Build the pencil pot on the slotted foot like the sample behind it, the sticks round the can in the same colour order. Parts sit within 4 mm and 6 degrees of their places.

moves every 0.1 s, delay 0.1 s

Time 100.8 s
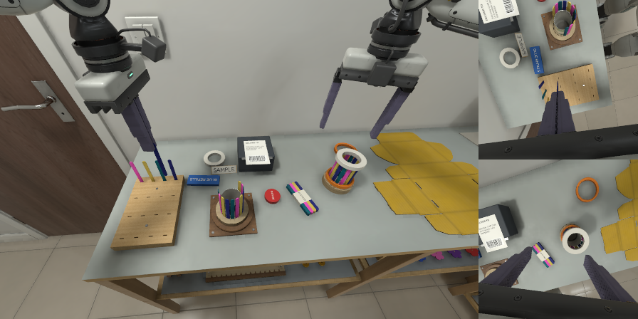C545 R568576347500600500593500464108e612522288 L450573331500600500495500400001e399503274

L556490506500510500500e541494520
L563499507500510500500e547499522
L563500507500510500500e550502520
L562500506500510500500e551504517
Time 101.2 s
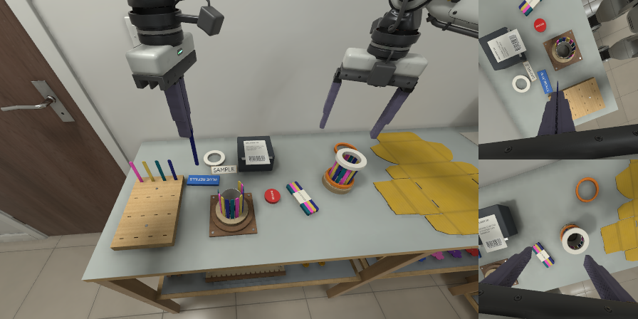C545 R568576347500600500593500464108e612522288 L471568333500600500481500402001e416500281

L555508504501509499500e544508514
L538529497501506499500e524512510
L519545491501503499500e506515509
L504550488e493515508
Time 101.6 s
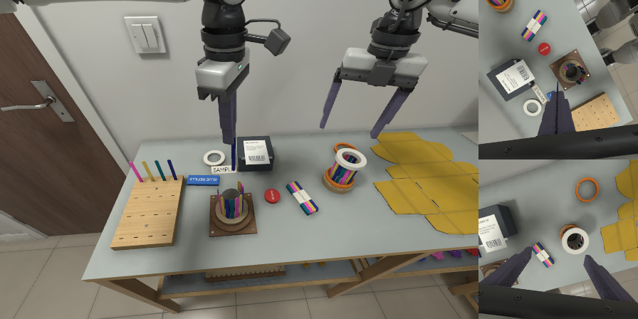C545 R568576347500600500593500464108e612521288 L495576333500600500468499405001e435503288

L498546489e490513506
L497536493e494511505
L498523496
L500510499
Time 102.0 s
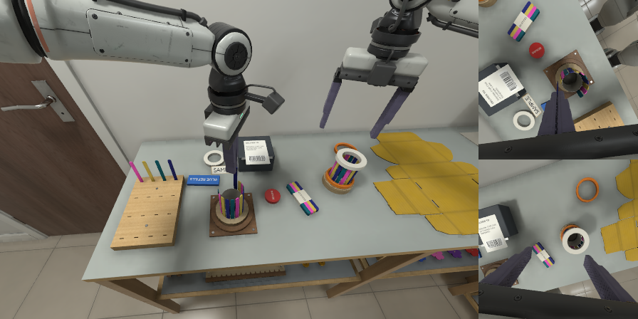C545 R568576347500600500593500464108e612521288 L495593329500600500468500405001e433509291

hold
hold
hold
L499500498
L499502496
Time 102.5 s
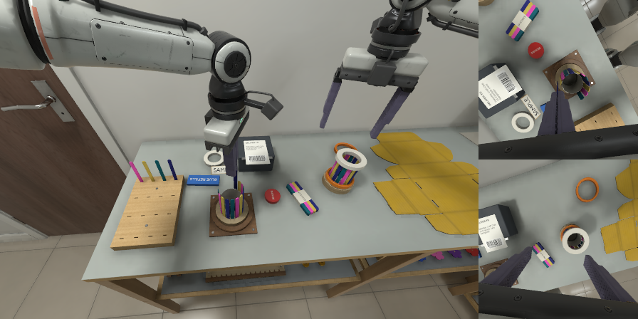C545 R568576347500600500593500464108e612521288 L495596329501600500468500405001e432510291

L500503496
L500503498
L500504499
L500505499
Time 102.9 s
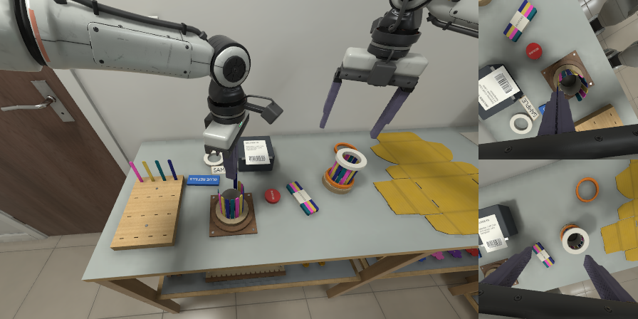C545 R568576347500600500593500464108e612521288 L495597327501600500468500405001e432510291

L500505500
L500505500
L500505500
L500505500
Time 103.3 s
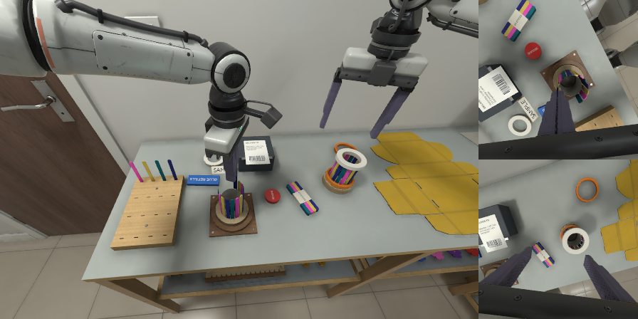C545 R568576347500600500593500464108e612521288 L495599327501600500468500405001e432511292

L500505500
L500505500
L500505500
L500505500
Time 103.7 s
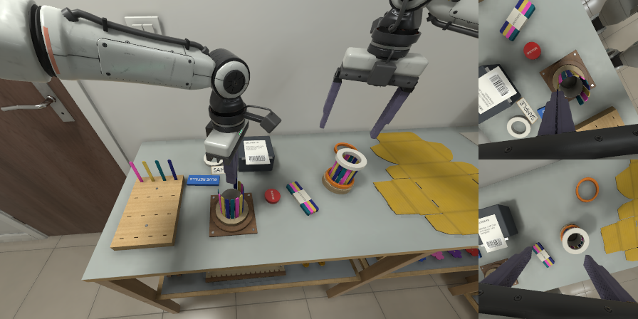C545 R568576347500600500593500464108e612521288 L495601327501600500468500405001e432512292

L500504500
hold
hold
L500499500500500500517
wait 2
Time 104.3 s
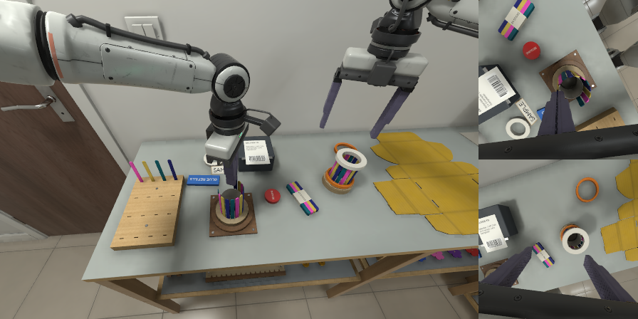C545 R568576347500600500593500464108e612521288 L495603327501600500468500405001e432513292

hold
hold
hold
hold
L500487500500499500500e501492497
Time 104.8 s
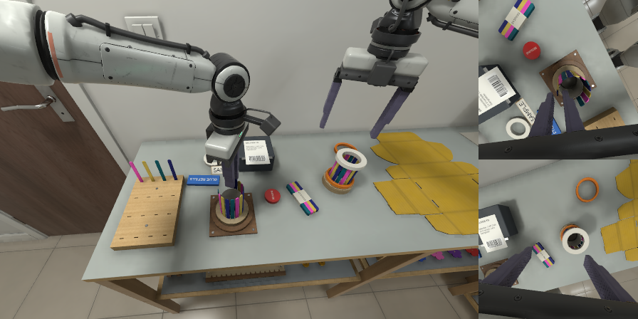C545 R568576347500600500593500464108e612521288 L495602327501600500468500405018e432513292

L497472501500498500500e499485494
L480470506500494500500e485485491
L458478512500489500500e471490490
L445489517499488500500e464496490
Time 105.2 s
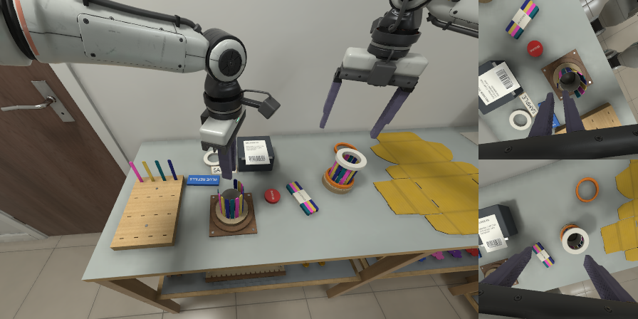C545 R568576347500600500593500464108e612522288 L491593329500600500473501404018e429508290

L440497518499489500500e464501490
L439500518500489501500e465504489
L439500518500489501500e468505488
L438501518500489501500e472506489
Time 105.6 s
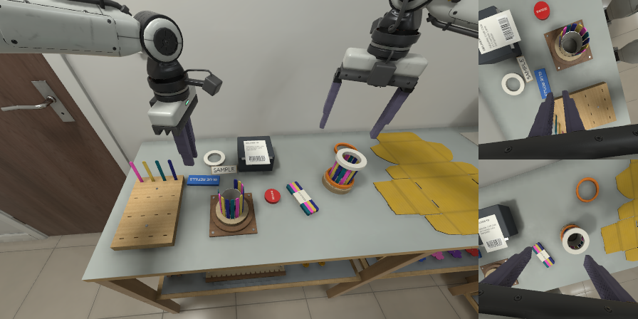C545 R568576347500600500593500464108e612522288 L469590335501600500488500401018e412508285

L440502518500489501500e476507490
L455514514500491500500e483511495
L473528508500495501500
L488531504
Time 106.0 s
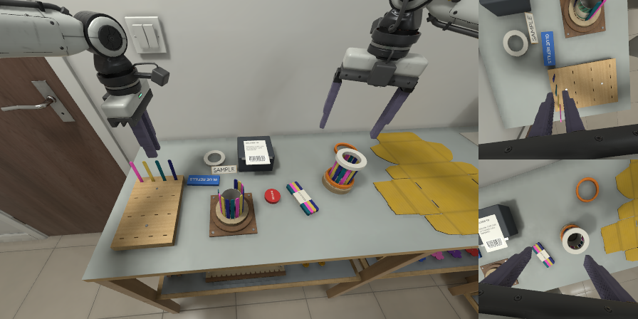C545 R568576347500600500593500464108e612522288 L443591343501600500505500400018e402512281

L497527501
L501517500
hold
hold
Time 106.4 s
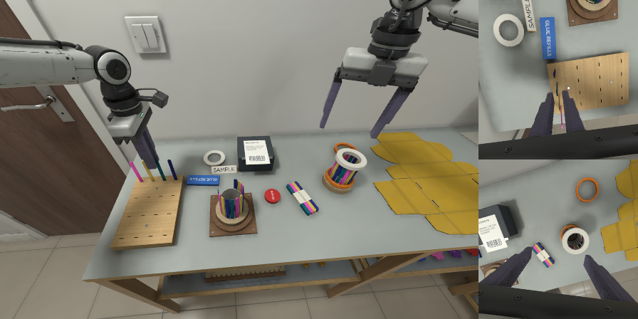C545 R568576347500600500593500464108e612521288 L438604344500600499508499400018e400517282

hold
L500500500500500500482
hold
hold
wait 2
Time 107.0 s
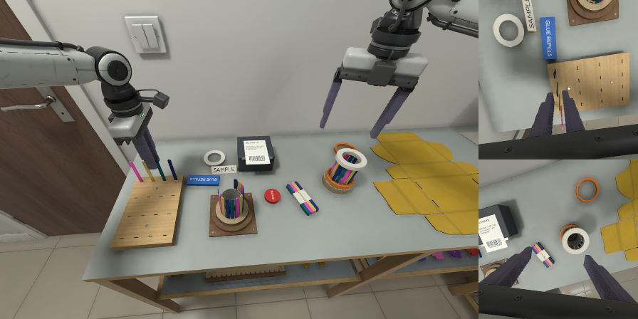C545 R568576347500600500593500464108e612521288 L438604344500600500508500400015e400517283

hold
L500499500
L500487500
L500470500e501485494
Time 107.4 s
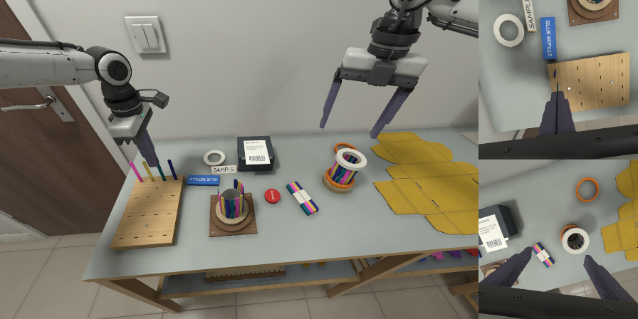C545 R568576347500600500593500464108e612521288 L438604344500600500508500400001e400517282

L500454500e503478492
L501443500e504477491
L506439498e507477491
L513442497e512478494
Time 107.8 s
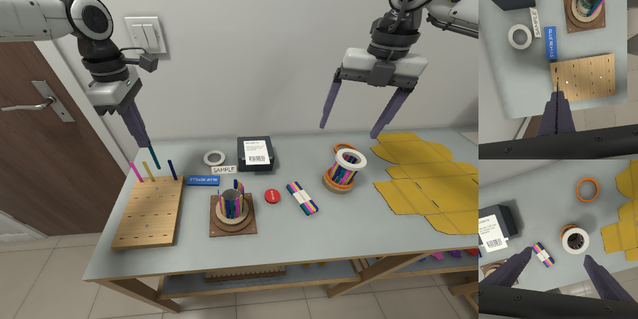C545 R568576347500600500593500464108e612522288 L438582344500600500508500400001e401509279

L531461493e519482500
L551484488500501500500e524487505
L561497485e528490507
L563500485e531492509
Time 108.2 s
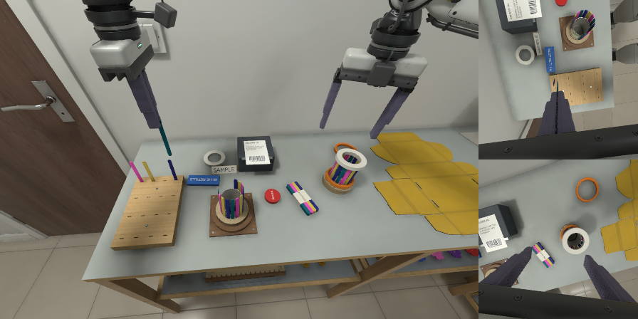C545 R568576347500600500593500464108e612521288 L455568340500600500507500400001e409501279

L563500485e534494509
L561502484e536496508
L553516485e531501508
L542534487e522508510
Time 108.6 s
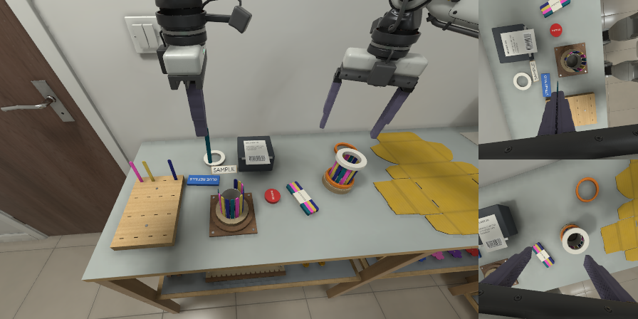C545 R568576347500600500593500464108e612521288 L479568334499600500507500400001e425498283

L524547489e511514511
L508552492e501516510
L501544495e497515508
L499531497500500499500e497511506
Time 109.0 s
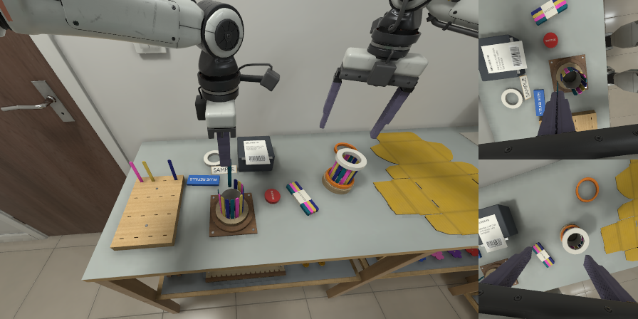C545 R568576347500600500593500464108e612522288 L492589329499600500507500400001e431503288

L500516499e498506503
L500505500e499502501
Le499501500
hold
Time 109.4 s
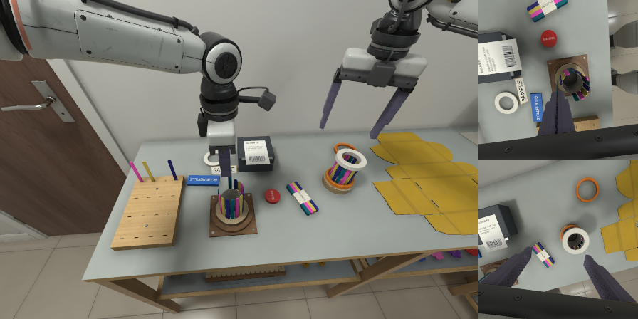C545 R568576347500600500593500464108e612522288 L492596328500600500507500400001e431507289

L500500500
L500501498
L500502496
L500503496
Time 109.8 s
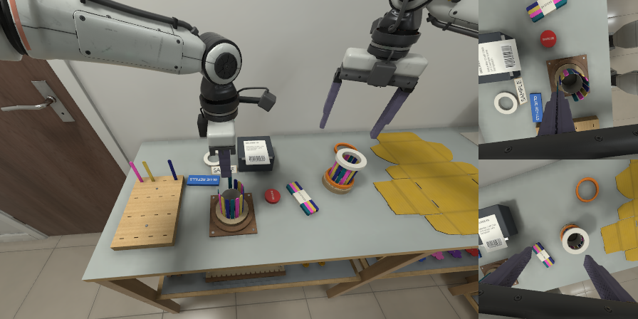C545 R568576347500600500593500464108e612522288 L492596328500600500507500400001e431507289

L501503497
L502503499
L502504500
L501505500
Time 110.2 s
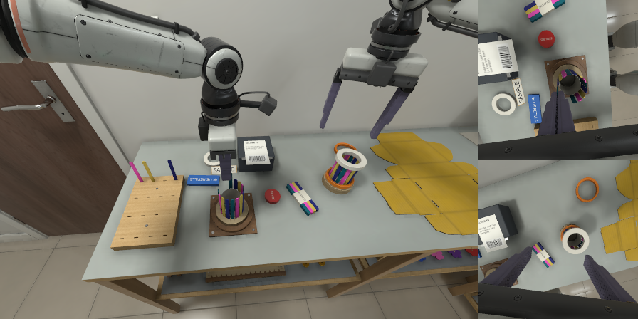C545 R568576347500600500593500464108e612522288 L492597327500600500507500400001e431507289

L500506500
L499506500
L500505500
L500505500e502500500
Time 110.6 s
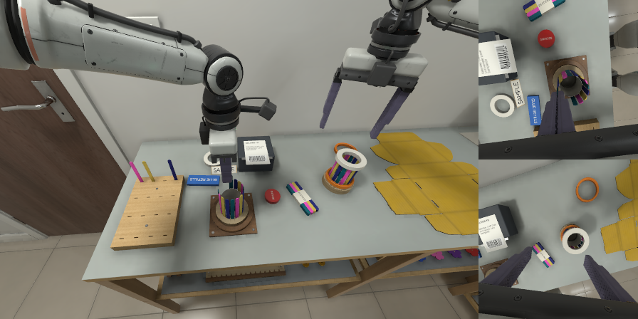C545 R568576347500600500593500464108e612522288 L492600327500600500507500400001e431508290

L500505500e502499500
L500505500
L500505500
L500504500
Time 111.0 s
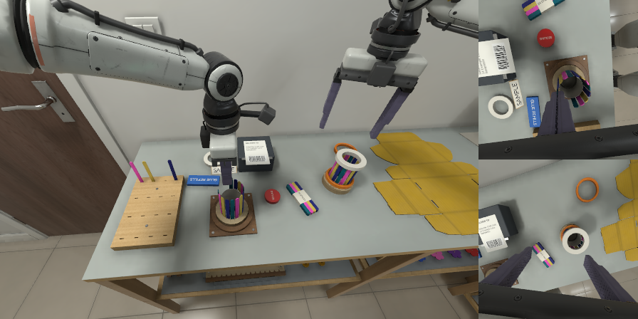C545 R568576347500600500593500464108e612522288 L492602327500600500507500400001e431509290

L500502500
hold
hold
L500500500500500500517
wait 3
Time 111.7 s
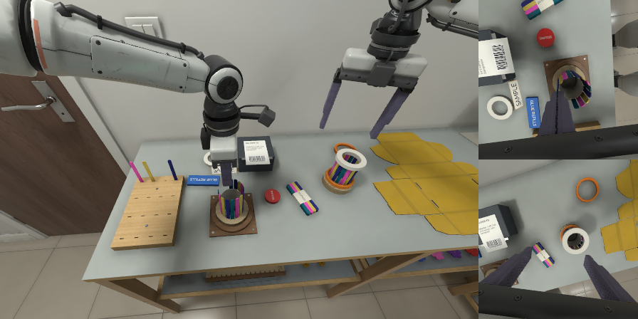C545 R568576347500600500593500464108e612522288 L492603327500600500507500400001e432509291

hold
hold
L499494500
L499479500
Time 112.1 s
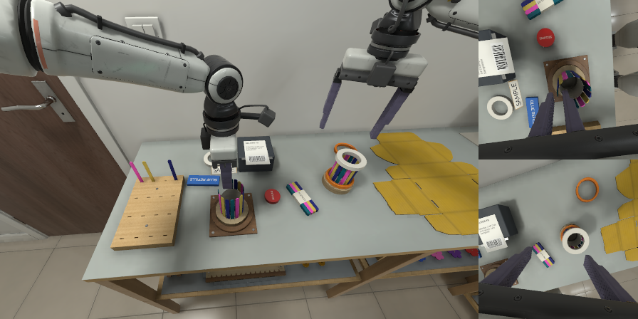C545 R568576347500600500593500464108e612522288 L492603327500600500507500400018e432509291

L490470502
L469473507e476488489
L450482512e465492487
L441492513e460500487
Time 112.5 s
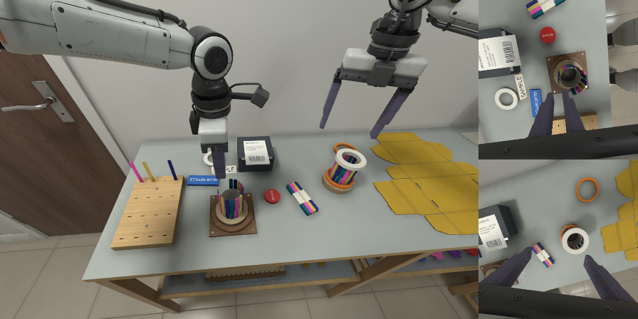C545 R568576347500600500593500464108e612522288 L485592328500600500507500400018e425505287

L438499513e460505487
L437501514e463506487
L438500514e467507487
L438500514500499501500e471509487
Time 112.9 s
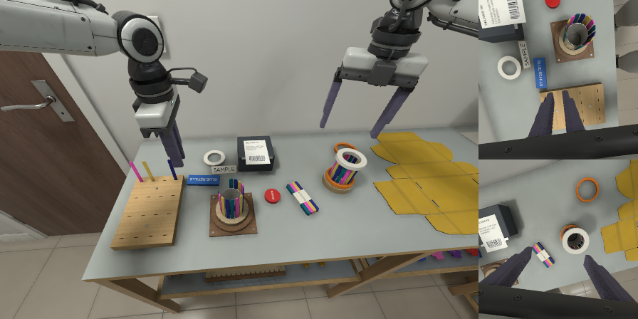C545 R568576347500600500593500464108e612521288 L458590334501600500507500400018e408506281

L438501514e474510487
L438501514
L445507513e479519493
L463521508
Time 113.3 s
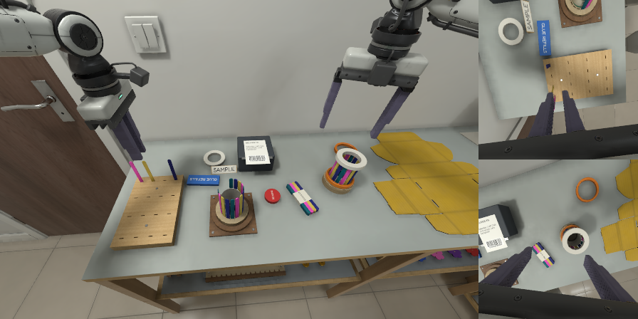C545 R568576347500600500593500464108e612521288 L431590341501600500508500400018e395510275

L482531504
L494530502
L499522501
L500510500
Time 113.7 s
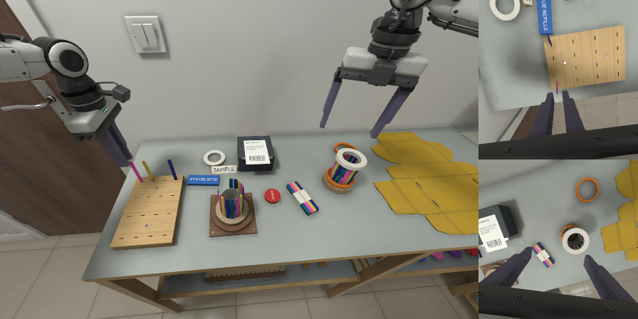C545 R568576347500600500593500464108e612521288 L420601343500600500508500400018e391519275

L501502500
hold
hold
L500500500500500500482
hold
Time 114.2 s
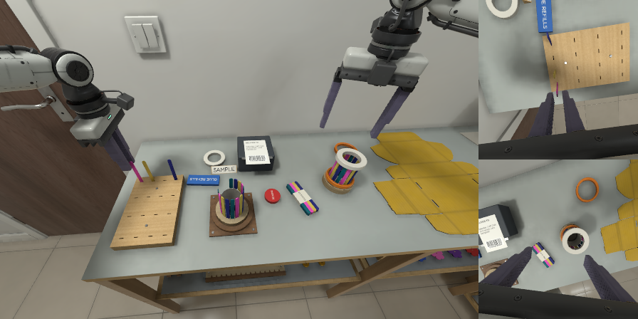C545 R568576347500600500593500464108e612521288 L420604343500600500508500400018e391520276

hold
hold
hold
hold
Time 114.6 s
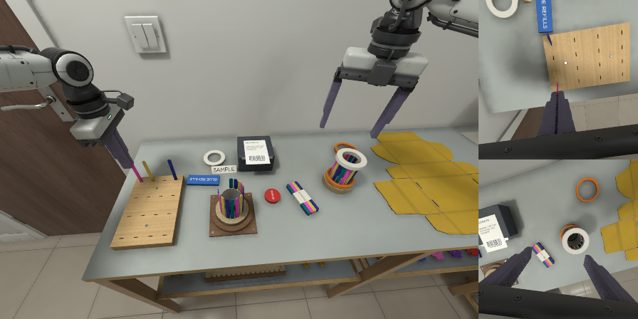C545 R568576347500600500593500464108e612521288 L420604343500600500508500400001e390520276

L500494500
L500479500
L500462500500499500500e503483496
L500448500500496500500e505477494
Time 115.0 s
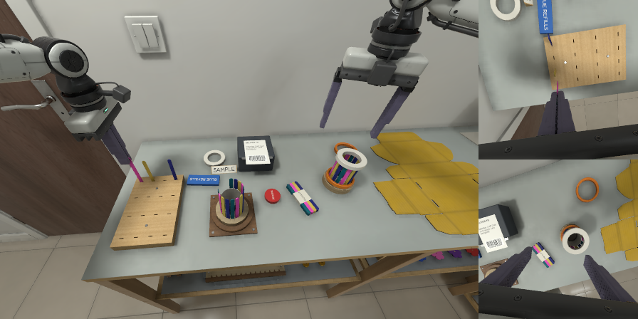C545 R568576347500600500593500464108e612521288 L420600343500600500508500400001e390518275

L503441500500494500500e508476495
L509440498499492500500e511477496
L521450495499492500500e515478499
L541473491500492500500e518482503
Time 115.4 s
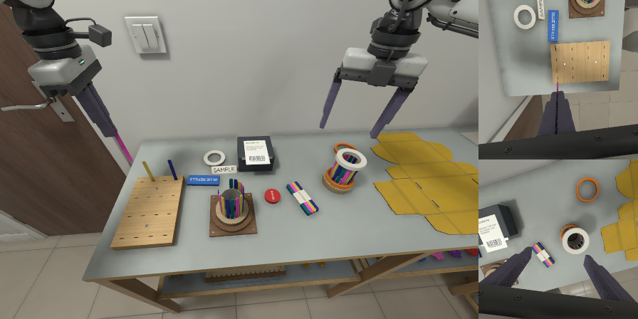C545 R568576347500600500593500464108e612522288 L423572342500600500518500402001e394508273

L557491489500492500500e521486507
L562498488500493500500e524488510
L562500487500493500500e527488510
L563500486500492499500e530490511
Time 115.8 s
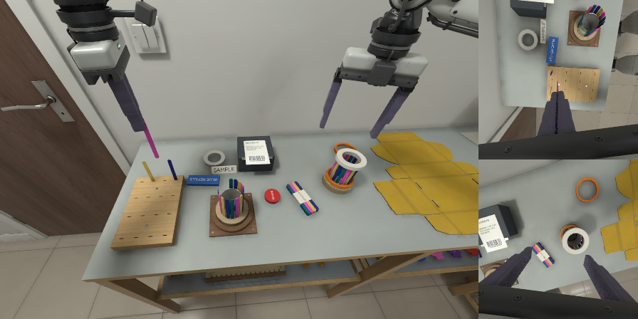C545 R568576347500600500593500464108e612521288 L447568337500600500529501404001e403501275

L563500486500492499500e533491511
L562501487500493499500e537492511
L558508487499494499500e536496510
L548525488500494499500e529503511
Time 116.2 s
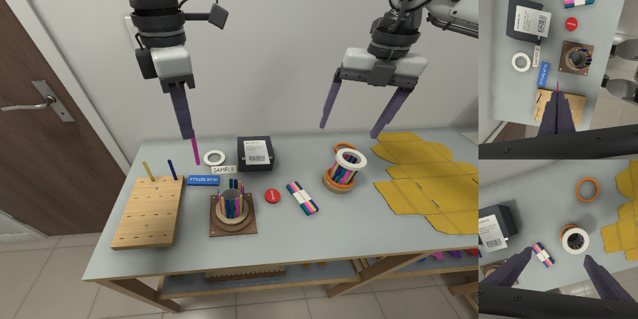C545 R568576347500600500593500464108e612521288 L475568331500600500540500408001e418496280

L533541490500496499500e519510512
L516550492e508515512
L505549495e501516511
L501537497
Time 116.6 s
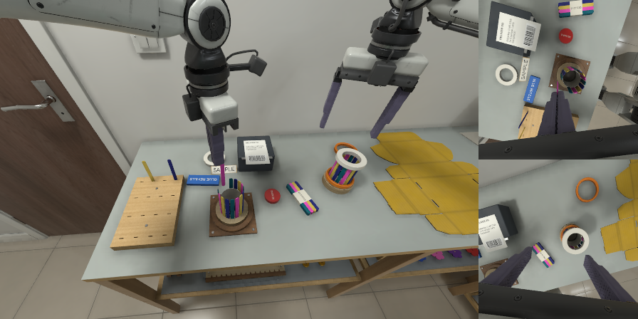C545 R568576347500600500593500464108e612521288 L488587327500600500544500410001e428500285

L501523498
L500511499
hold
L500499500
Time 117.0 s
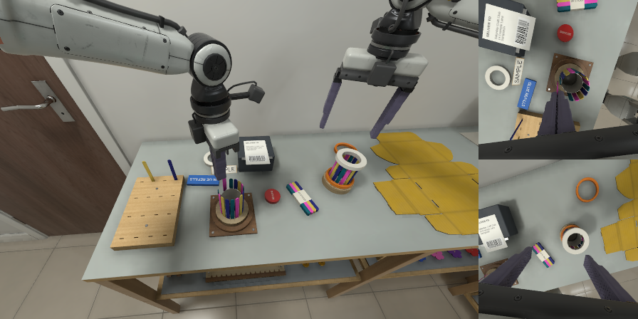C545 R568576347500600500593500464108e612522288 L488596326501600500544500410001e428504288

hold
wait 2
L500501499
L502502497
L503503497
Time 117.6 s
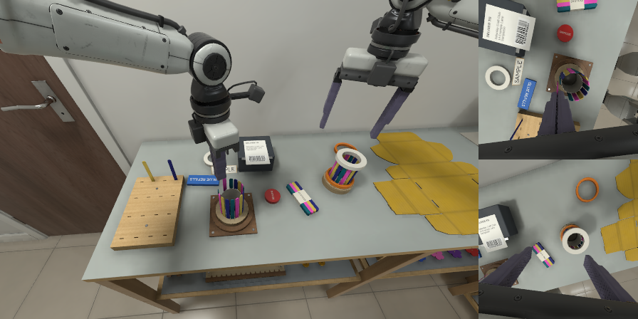C545 R568576347500600500593500464108e612522288 L488596326501600500544500410001e428504288

L503503498
L502504499
L501505500
L500505500
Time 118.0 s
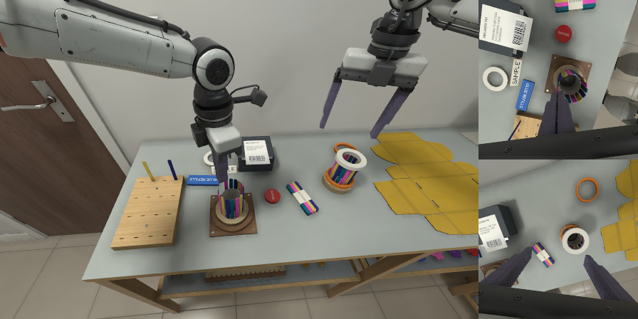C545 R568576347500600500593500464108e612522288 L489597325501600500544500410001e428505288

L500505500
L500505500
L500505500
L500505500
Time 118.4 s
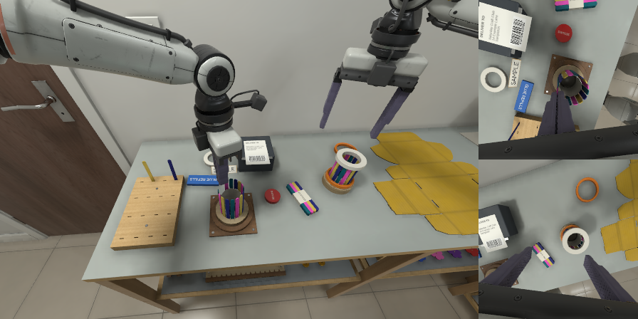C545 R568576347500600500593500464108e612522288 L489599325501600500544500410001e429506289

L500505500
L500505500
L500505500
L500504500
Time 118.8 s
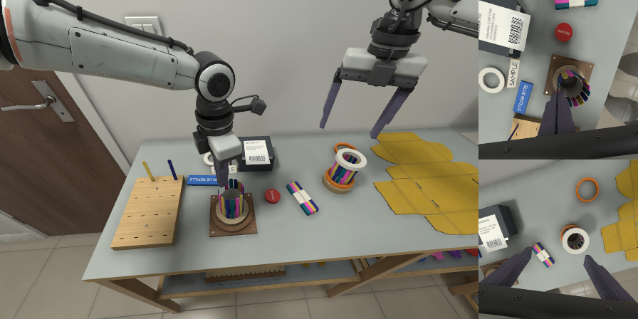C545 R568576347500600500593500464108e612522288 L489602325501600500544500410001e429507289

L500502500
hold
hold
L500500500500500500517
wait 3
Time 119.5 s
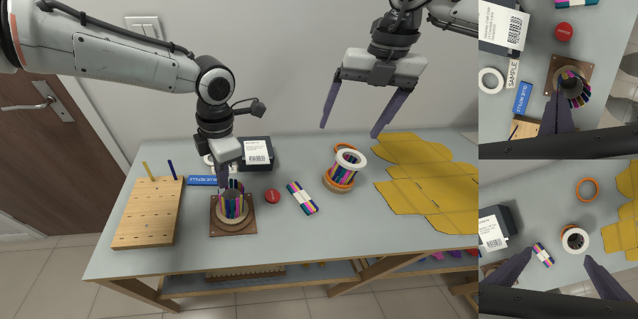C545 R568576347500600500593500464108e612522288 L489603325501600500544500410001e429508289

hold
hold
L499493500e501494497
L499478500500501500500e499488494
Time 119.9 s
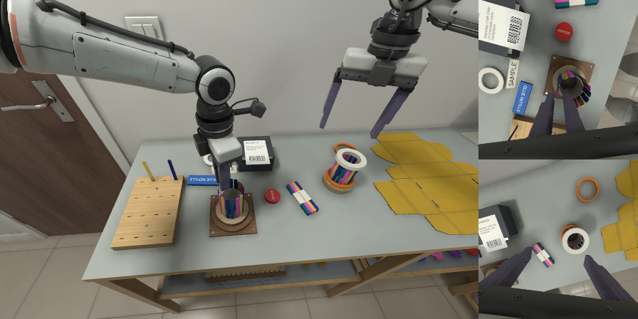C545 R568576347500600500593500464108e612522288 L489603325501600500544500410018e429508289

L488470504500504500500e489488492
L467474511500508500500e474493490
L450483516500511500500e465500490
L442493519500511501500e462506490
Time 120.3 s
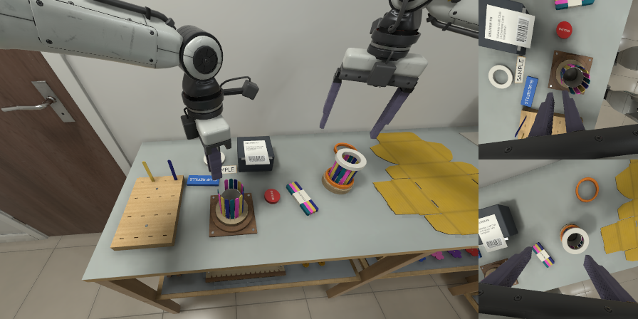C545 R568576347500600500593500464108e612522288 L482592327501600500538500408018e423503286

L440499519500510501500e464510491
L440501519500510500500e467511490
L440501520500510500500e471511490
L439500520500510501500e475512491
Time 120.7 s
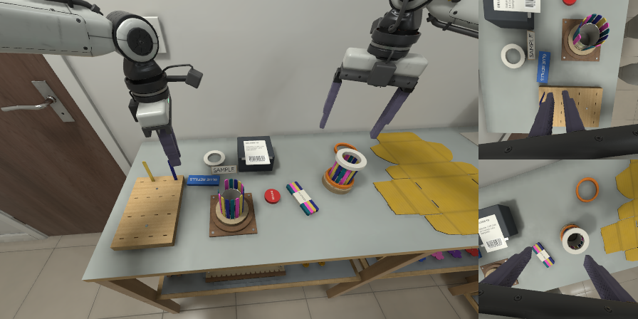C545 R568576347500600500593500464108e612522288 L456590336501600500523500403018e406507281

L447506517500509501500e481513494
L462521512500507501500e487515498
L477529507500504501500e493515502
L491528503e497512503
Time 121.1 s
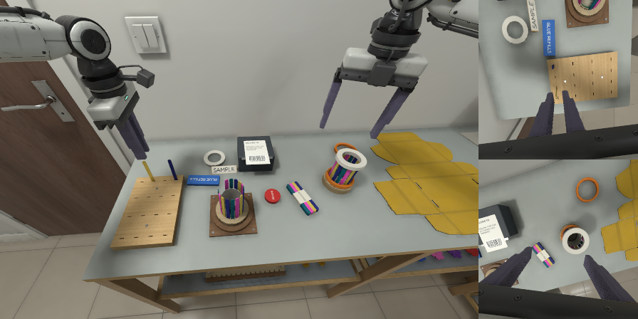C545 R568576347500600500593500464108e612522288 L433594343501600499510499400018e398513279

L499520501
L501510500
hold
hold
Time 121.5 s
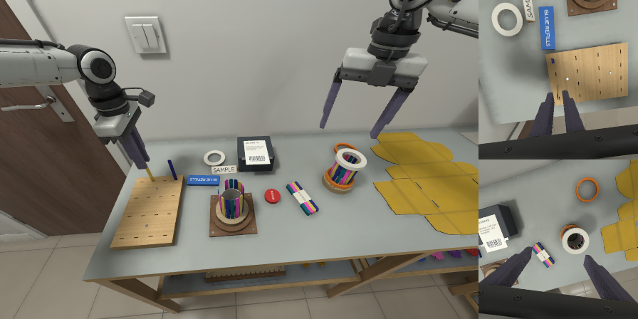C545 R568576347500600500593500464108e612522288 L431604344500600499508499400018e397517280

L500499500501500500482
hold
hold
hold
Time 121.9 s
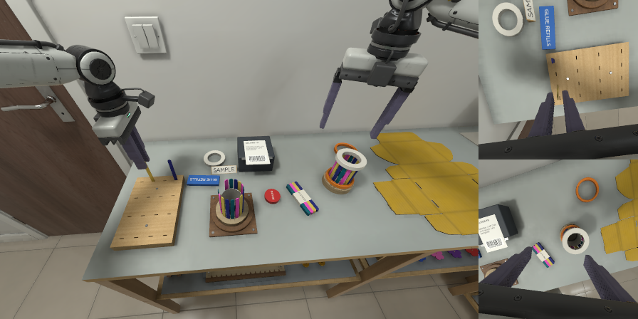C545 R568576347500600500593500464108e612522288 L431603344500600500508500400018e396517280

hold
hold
hold
hold
L500499500
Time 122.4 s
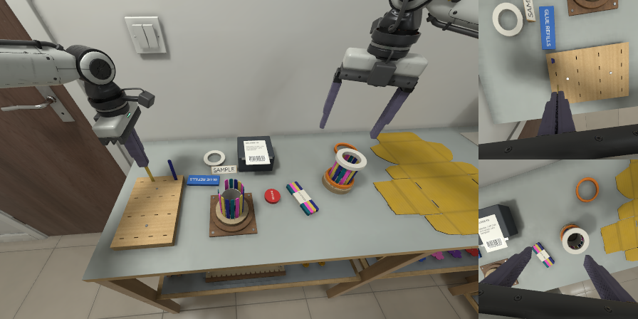C545 R568576347500600500593500464108e612522288 L431603344500600500508500400001e396517280

L500487500
L500473501
L500458500500496500500e504482495
L500447500500490500500e506477493
